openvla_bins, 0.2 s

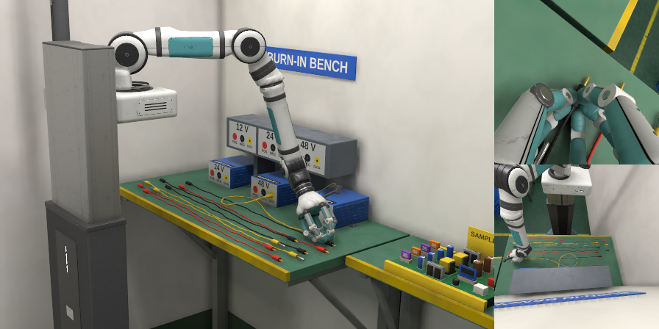R 241 224 2045, 38 87 -30, -90 28 -33, 10, tips 0 -12 146, 11 -4 146, 7 10 146, -7 14 145, -13 -6 146. Base. Camera 752, 1 -97 -25

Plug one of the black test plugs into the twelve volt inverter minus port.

128 122 127 129 128 128 2 128 128 128 128 128 128 128 128 128 128 128 128 128 128 128 128 128 128
